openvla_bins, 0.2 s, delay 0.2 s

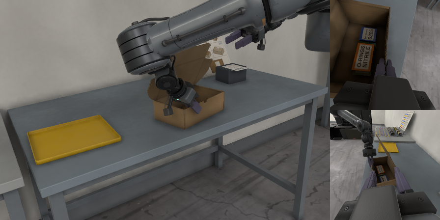R 273 -270 1228, -83 50 -25, -51 -50 70, 49. L 114 -5 1130, 54 49 68, 66 25 -71, 8. Base. Camera 1264, -6 -93 -37

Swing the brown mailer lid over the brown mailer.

123 132 105 154 130 125 123 135 131 120 128 133 130 17 128 128 128
